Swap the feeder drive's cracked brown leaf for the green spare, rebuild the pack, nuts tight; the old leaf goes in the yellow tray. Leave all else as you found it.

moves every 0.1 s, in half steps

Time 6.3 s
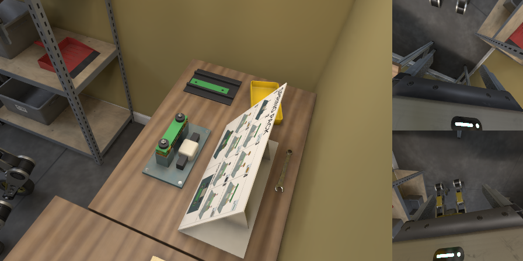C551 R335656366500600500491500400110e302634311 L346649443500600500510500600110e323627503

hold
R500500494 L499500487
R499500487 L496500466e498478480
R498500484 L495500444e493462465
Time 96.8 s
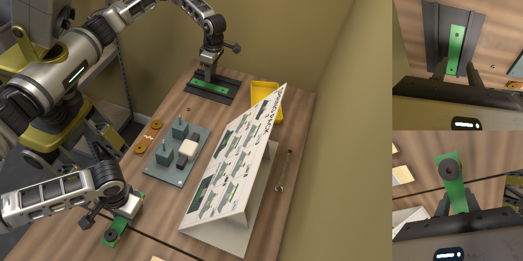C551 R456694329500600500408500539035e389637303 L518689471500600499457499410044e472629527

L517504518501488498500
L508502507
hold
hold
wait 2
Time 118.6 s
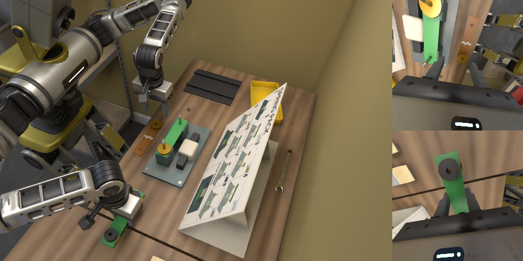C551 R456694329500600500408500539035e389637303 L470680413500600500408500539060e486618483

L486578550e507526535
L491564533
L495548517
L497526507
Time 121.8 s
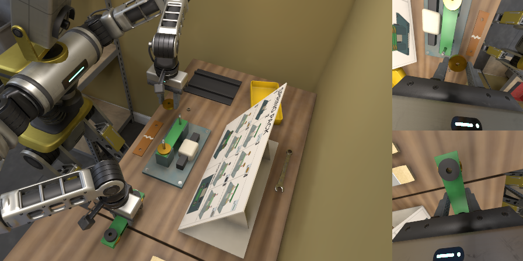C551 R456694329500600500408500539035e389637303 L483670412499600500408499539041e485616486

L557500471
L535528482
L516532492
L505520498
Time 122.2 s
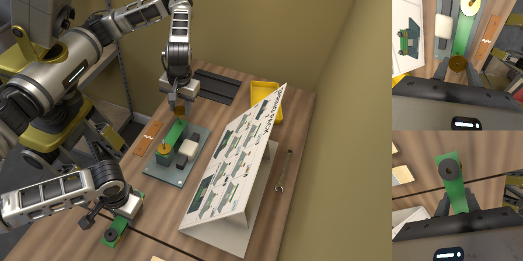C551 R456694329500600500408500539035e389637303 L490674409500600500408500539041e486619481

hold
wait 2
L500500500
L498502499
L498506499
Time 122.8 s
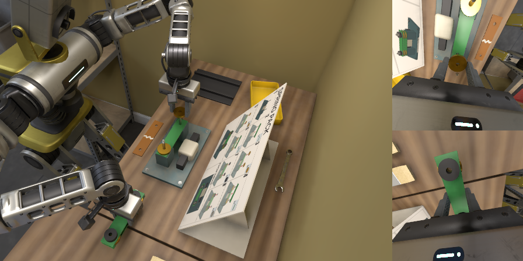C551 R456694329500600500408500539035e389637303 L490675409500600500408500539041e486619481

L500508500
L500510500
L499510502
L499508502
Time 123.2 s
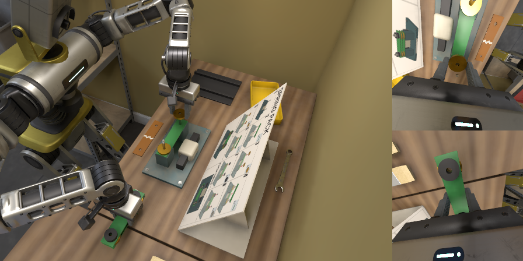C551 R456694329500600500408500539035e389637303 L490677409500600500408500539041e487620481

L500508500
L500506500
L500504504
L498502504
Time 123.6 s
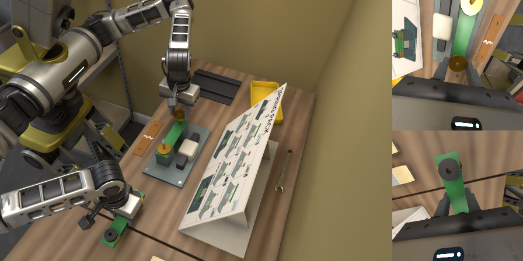C551 R456694329500600500408500539035e389637303 L490678409500600500408500539041e487621481

L496502498
L497500497
L502500496
L503500499
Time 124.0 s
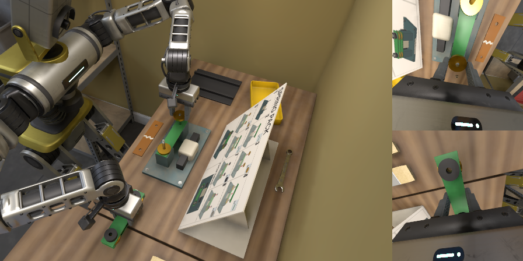C551 R456694329500600500408500539035e389637303 L490679409500600500408500539041e487621481

L503500503e497494503
L501502503
L497502503
L496502500
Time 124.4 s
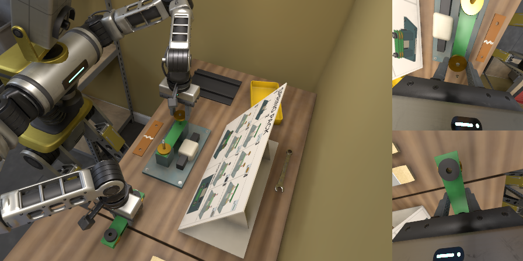C551 R456694329500600500408500539035e389637303 L490679409500600500408500539041e487620481

L499502497
L502500496
L502500501
L502502501
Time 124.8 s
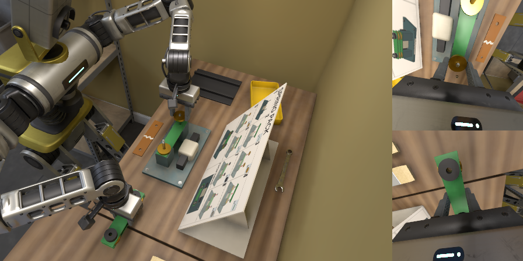C551 R456694329500600500408500539035e389637303 L490679409500600500408500539041e487621481

L500504500
L498504499
hold
hold
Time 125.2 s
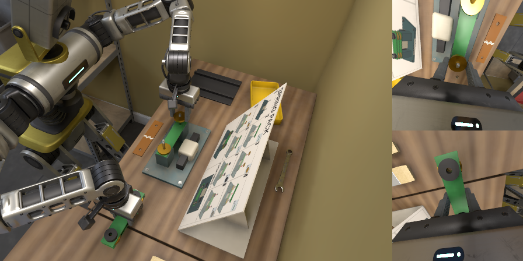C551 R456694329500600500408500539035e389637303 L490680409500600500408500539041e487621481

hold
L500512500
L500526500
L500532500
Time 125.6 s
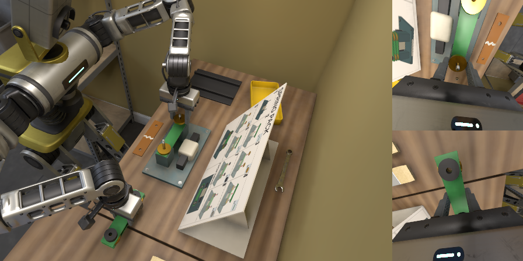C551 R456694329500600500408500539035e389637303 L490684409500600500408500539041e487622481

L500528500
L500520500
L500512500
hold
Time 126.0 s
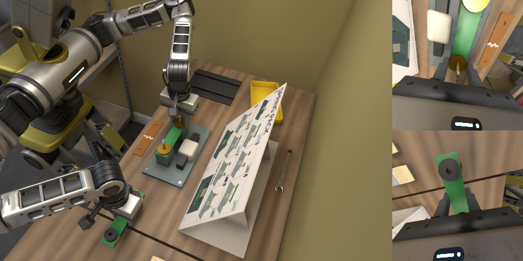C551 R456694329500600500408500539035e389637303 L490688409500600500408500539041e488624480

L500502500500500500519
hold
hold
hold
L500496500
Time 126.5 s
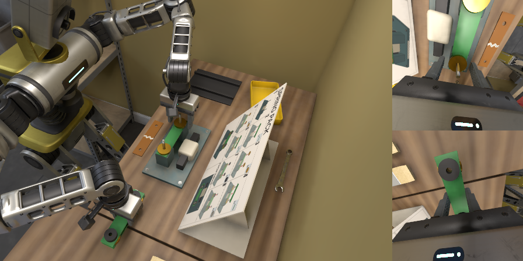C551 R456694329500600500408500539035e389637303 L490688409500600500408500539060e488625480

L500480500
L499458502500500500466
L500432506500498500500
L501416513500494500500
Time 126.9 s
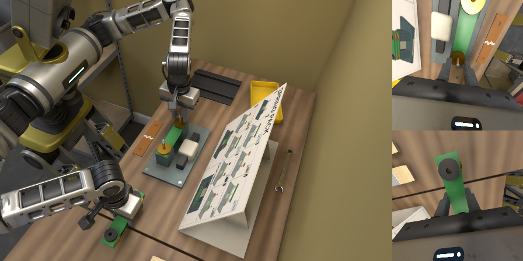C551 R456694329500600500408500539035e389637303 L490679409500600500408500539026e487621481

L506426528500490500500
L509452542500488500500e486476540
L508486549500486500500
L506514548500482500500
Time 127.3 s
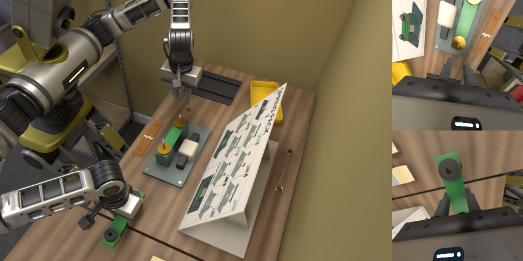C551 R456694329500600500408500539035e389637303 L492668417500600500405500531026e484616489

L506530543500478500500
L508536540500476500500
L506538537500474500500
L505540536502470501500
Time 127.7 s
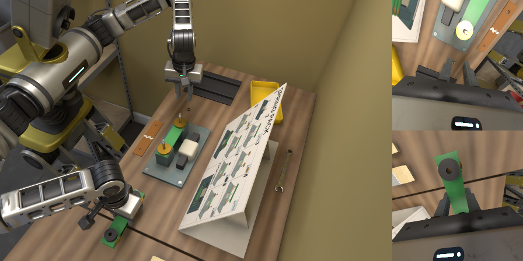C551 R456694329500600500408500539035e389637303 L493675425500600499401500516026e484620498

L506540533500464500500
L506542533500460500500
L507544535500454500500
L505548535500448500500e494514530
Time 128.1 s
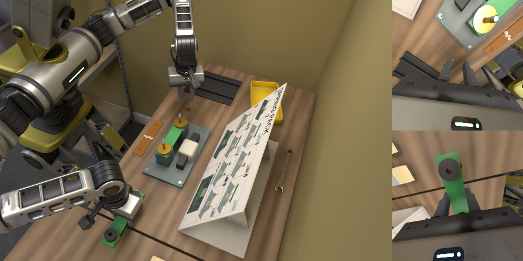C551 R456694329500600500408500539035e389637303 L495685433500600500402500483026e483624505

L506548533500442500500e495512524
L507546531500440500500e495514522
L505540526500446500500e496514520
L503530519500456500500e497510514
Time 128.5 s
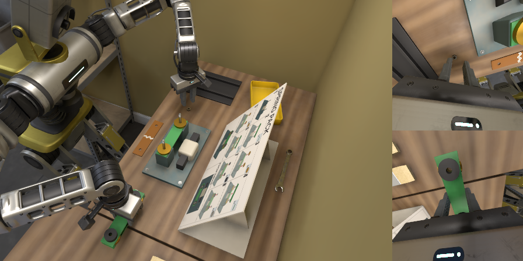C551 R456694329500600500408500539035e389637303 L496695440500600500418500443026e482627510

L501522513500466500500e498508510
L502516512500474500500e498504506
L501510507500486500500
hold
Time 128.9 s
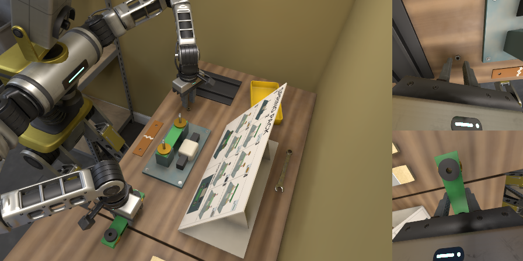C551 R456694329500600500408500539035e389637303 L496699442500600500431500428026e482628511

hold
hold
hold
R507476516 L500512500
R514454534 L501526498500502500500
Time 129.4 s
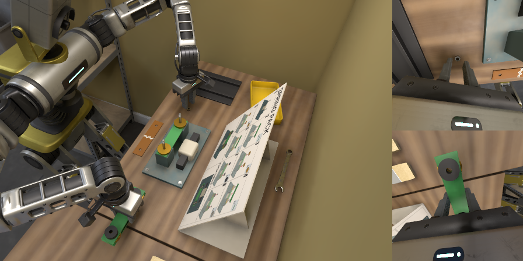C551 R457691331500600500408500539035e389637303 L496701442500600500430500428026e482628511

R524444557e543464515 L500534500
R531446573e557460523 L500534500
R534452581e564462528 L500522500
R535458583500500500500e566466533 L500508500500500500474
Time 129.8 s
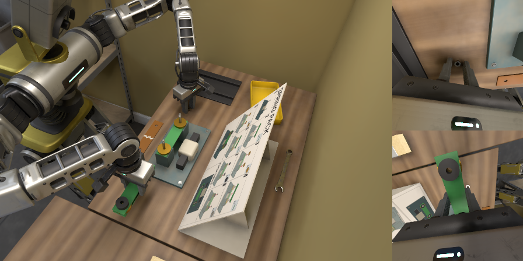C551 R464680347500600500408500539035e401629308 L496706442500600500430500429026e483631510

R536462586e567468538
R537466589e568470545
R539468589e566470550
R537472589e564474554 L500496500
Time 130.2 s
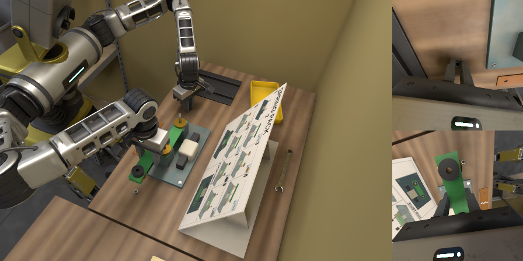C551 R472674366500600500408500539035e416622317 L496706442500600500430500429012e483631510

R537476589e562476560 L500488500
R539480591 L504478502499498502500
R539486591 L516470504497484507500
R537496589 L532464506495466513500
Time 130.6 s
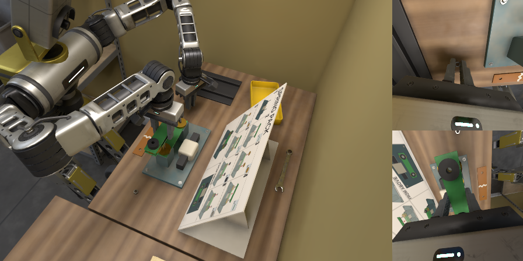C551 R480670386500600500408500539035e430618331 L499701442496600498436496423012e483630511

R531510573 L550456510492446520500
R523524555 L566448512491432527500
R512524529 L577450507489430528500
R503514508 L582460501489432528500
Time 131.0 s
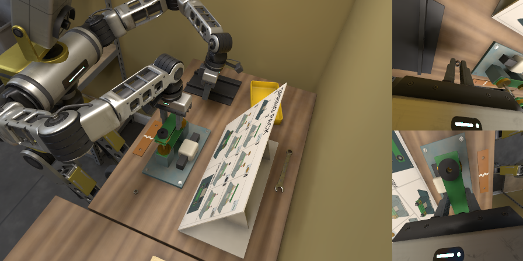C551 R485675396500600500408500539035e437620341 L514691444481597485482481403012e482630512

R500504500 L590470496489430528500
R499500497 L598478492491426529500
L599484491489430526500
L593488488490436524500
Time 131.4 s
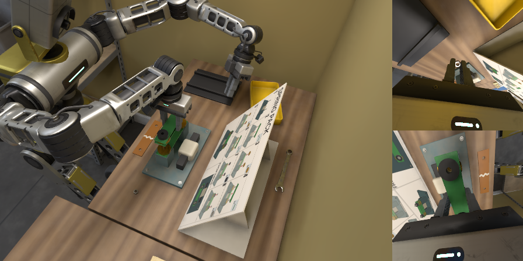C551 R485675395500600500408500539035e437620341 L534686442473590465537476410012e487634502

L575492491492450519500
L550496494495468511500
L525498497498484504500
L509498499500494500500
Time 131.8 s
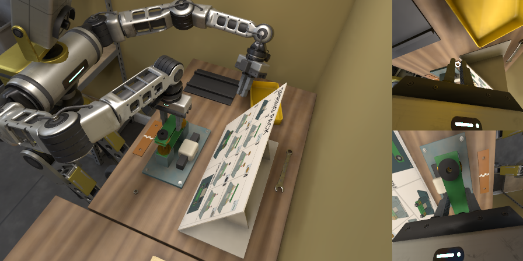C551 R485675395500600500408500539035e437620341 L544685441475586457557477421012e490637492

hold
L499500502
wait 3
R500498500
R500500500
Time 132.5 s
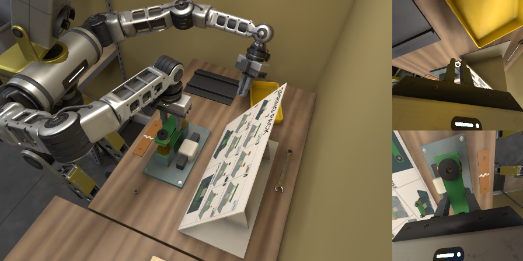C551 R485675395500600500408500539035e437620341 L543685441475587457557477421012e490637492

R500504500
R499506502
R500506500
R500506500
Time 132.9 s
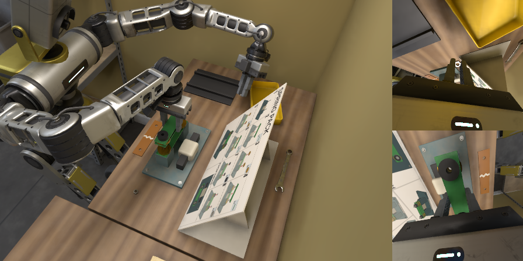C551 R485677395500600500408500539035e438621341 L543685441475587457557477421012e490637492

R500508500
R500508500
R499504502
R500502504
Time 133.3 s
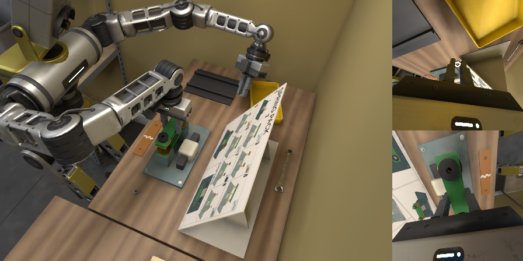C551 R485679395500600500408500539035e438622341 L543685441475587457557477421012e490637492

R498500504
R496498498
R497498497
R502498496
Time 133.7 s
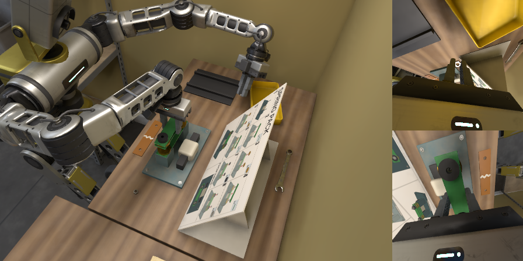C551 R484679395500600500408500539035e438622340 L543685441475587457557477421012e490637492

R505500498
R504500502
R500500504
R497500503
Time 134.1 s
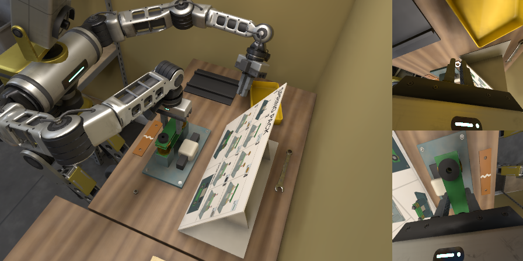C551 R485679396500600500408500539035e438622341 L543685441475587457557477421012e490637492

R496500498
R500500496
hold
R502500501
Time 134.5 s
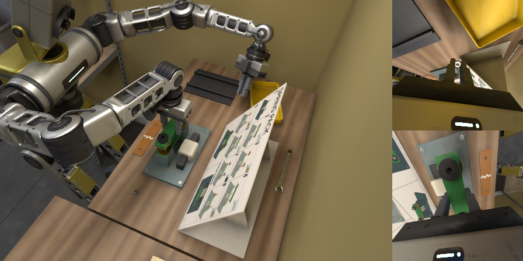C551 R485680395500600500408500539035e438622340 L543685441475587457557477421012e490637492

R501500503
R498500504
R497498501
R497498497
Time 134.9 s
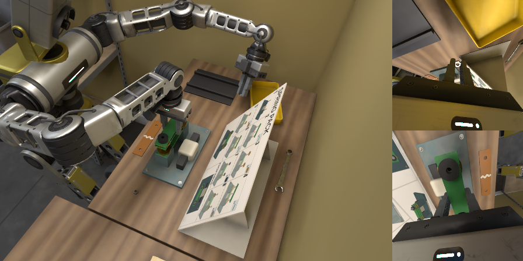C551 R485680396500600500408500539035e438622340 L543685441475587457557477421012e490637492

R500498496
R505498498
R504500500
R500500504
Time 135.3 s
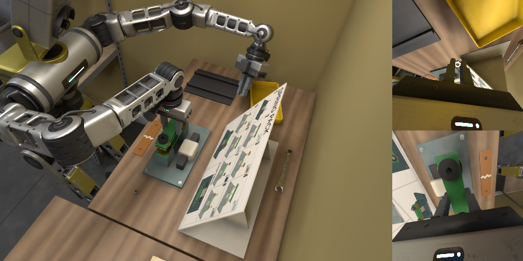C551 R485680395500600500408500539035e438623340 L543685441475587457557477421012e490637492

R498500504
R496500498
R497500497
R502500496
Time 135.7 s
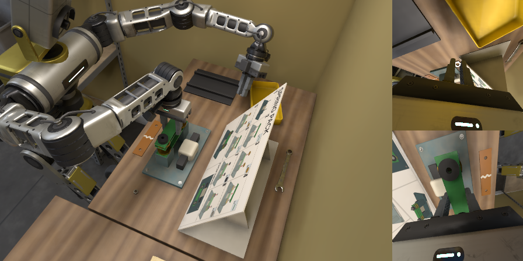C551 R484681395500600501408500539035e438623340 L543685441475587457557477421012e490637492

R503502499
R502504501
R500506500
R500504500
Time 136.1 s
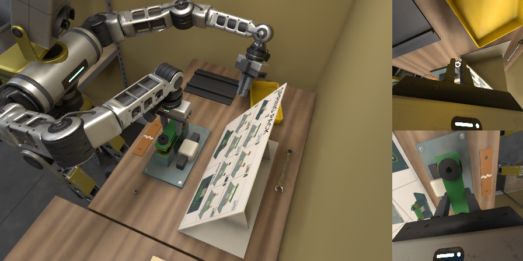C551 R485681395500600501408500539035e438623340 L543685441475587457557477421012e490637492

hold
hold
hold
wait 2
R502500501497500501500
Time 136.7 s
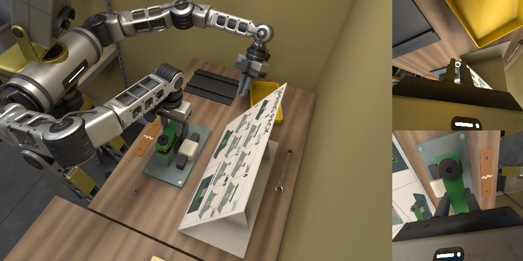C551 R485682395500600500408500539035e438623340 L543685441475587457557477421012e490637492

R503502499493502501500
R500504500
R497502501
R498502499500500500500e497494501
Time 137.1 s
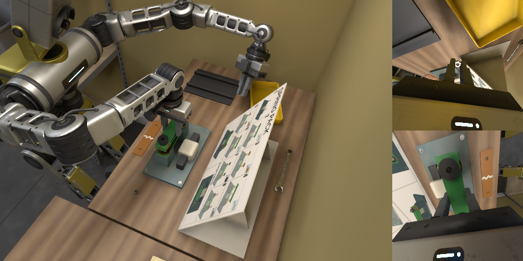C551 R485682396500600497408501540035e439623342 L543685441475587457557477421012e490637492

R497502497
R499502497
R503500499
hold
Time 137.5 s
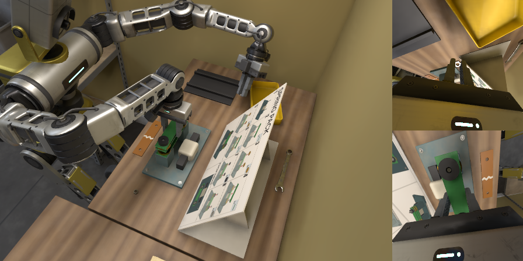C551 R485683395499600497408500539035e439622342 L543685441475587457557477421012e490637492

R499500502
hold
R500500500
R500502500
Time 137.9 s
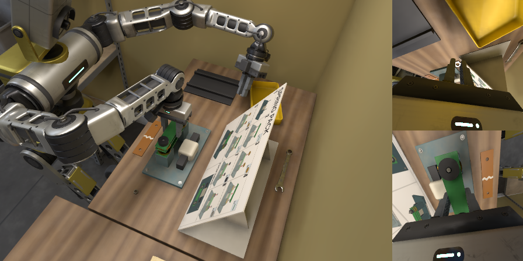C551 R485684395499600497408500539035e439623342 L543685441475587457557477421012e490637492

R500506500
R500508500
R500508500
hold
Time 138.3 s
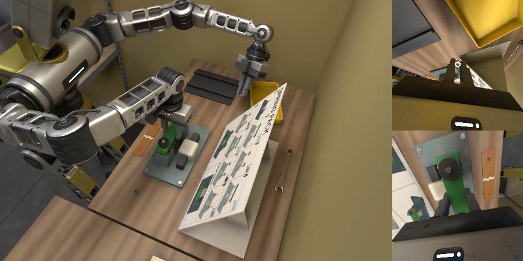C551 R485686395499600497408500539035e439624342 L543685441475587457557477421012e490637492

hold
hold
R500500500
R500504500
hold
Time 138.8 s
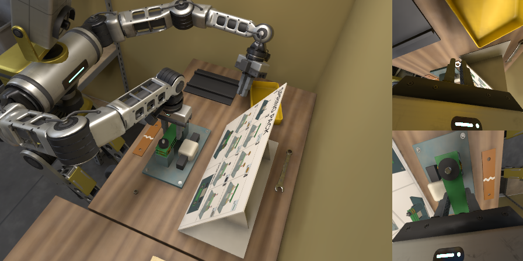C551 R485687395499600497408500539035e439624342 L543685441475587457557477421012e490637492

R500502500500500500519
hold
hold
hold
R498496499
